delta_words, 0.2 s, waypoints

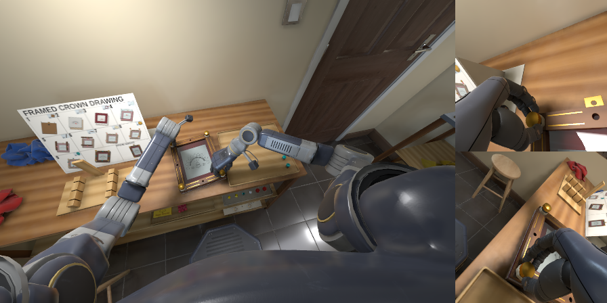R -23 614 285, 0 100 0, -95 0 -32, 14, tips 12 33 124, 24 63 125, 6 61 124, -10 42 56, -22 41 52. L -276 613 445, 0 100 0, 70 0 -72, 16, tips 16 -32 124, 23 -63 124, 6 -65 125, -10 -40 63, -21 -39 57. Base. Head -13 57. Camera 1467, 0 84 54, 100 0 0

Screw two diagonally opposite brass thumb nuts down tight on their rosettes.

R down 3 near 1 tipaway 0 close 14t505529488i497484494m500489495r500500500l500500501 L left 1 up 1 close 15t503474489i499509497m500516493r500500498l501499498 B500500500 E500500
